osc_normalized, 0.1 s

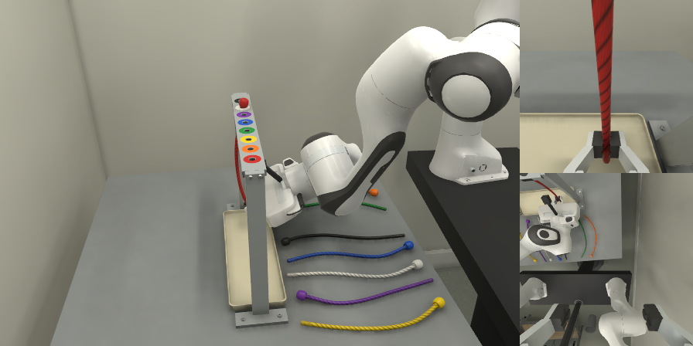R 479 -273 1321, 0 0 -100, 0 -100 0, 80. L 679 -30 851, 92 8 -37, 8 -100 0, 7. Camera 650 962 1494, 0 -87 -49, -100 2 -3

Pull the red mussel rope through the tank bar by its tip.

[0.000, 0.000, 0.000, 0.000, 0.000, 0.000, -1.00, 0.000, 0.000, 0.000, 0.000, 0.000, 0.000, -0.12]
